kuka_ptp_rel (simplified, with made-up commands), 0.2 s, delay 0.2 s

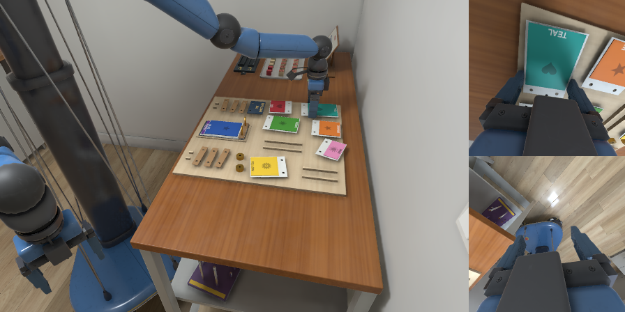R joints -7 9 105 0 -113 7, 474 -166 90, 0 0 -100, 0 -100 0, 94. L joints 60 43 38 0 -81 -21, 369 723 28, 0 0 -100, 64 -77 0, 89. Torso joints 730. Base. Camera 940 -117 626, -60 48 -64, 66 75 -5

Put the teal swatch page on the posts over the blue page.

R: PTP_REL {A1 0.06, A2 -0.03, A3 0.05, A4 0.02, A5 0.00, A6 -0.05}
L: PTP_REL {A1 -0.08, A2 -2.08, A3 5.70, A4 0.00, A5 -3.61, A6 2.57}
L: GRIP(84.2)
